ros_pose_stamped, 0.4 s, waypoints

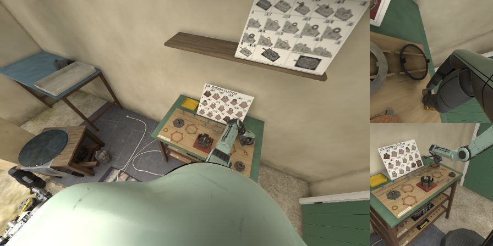R 652 -224 66, -28 -26 -93, 63 -78 3, 3, tips 19 39 149, 22 70 150, 8 54 79, -13 50 70. Base. Camera 54 19 946, 53 25 -81, 43 -90 0
pose: {position: {x: 0.6516, y: -0.2238, z: 0.0657}, orientation: {x: 0.926, y: 0.325, z: -0.177, w: 0.077}}
gripper: {position: 0.0034}
thumb: {thumb_x: 0.0191, thumb_y: 0.0395, thumb_z: 0.1488}
index: {index_x: 0.0217, index_y: 0.0704, index_z: 0.1501}
middle: {middle_x: 0.0082, middle_y: 0.0536, middle_z: 0.0790}
ring: {ring_x: -0.0134, ring_y: 0.0504, ring_z: 0.0698}
base: {forward: 0.0000, left: 0.0000, turn_left: 0.000}

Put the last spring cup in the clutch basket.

pose: {position: {x: 0.6519, y: -0.2235, z: 0.1041}, orientation: {x: 0.926, y: 0.325, z: -0.174, w: 0.078}}
gripper: {position: 0.0000}
thumb: {thumb_x: 0.0211, thumb_y: 0.0455, thumb_z: 0.1468}
index: {index_x: 0.0223, index_y: 0.0653, index_z: 0.1489}
ring: {ring_x: -0.0133, ring_y: 0.0505, ring_z: 0.0697}
base: {forward: 0.0000, left: 0.0003, turn_left: 0.000}
